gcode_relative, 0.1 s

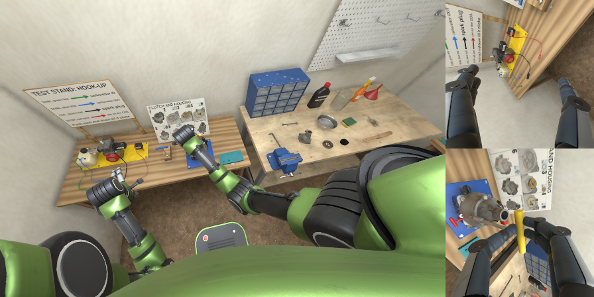R 639 56 1140, 81 -7 -59, 59 -5 81, 7, tips 0 -12 145, 12 13 146, -12 12 146. L 425 386 1147, 69 33 -65, -58 -28 -76, 126, tips 0 75 145, 12 -74 147, -12 -74 147. Base. Head -12 58. Camera 100 -13 1834, 52 -11 -85, -21 -98 0

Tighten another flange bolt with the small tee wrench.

T1 G91 G1 X0.6 Y0.3 Z0.0 A0.1 B-0.2 C-2.8 S0.0
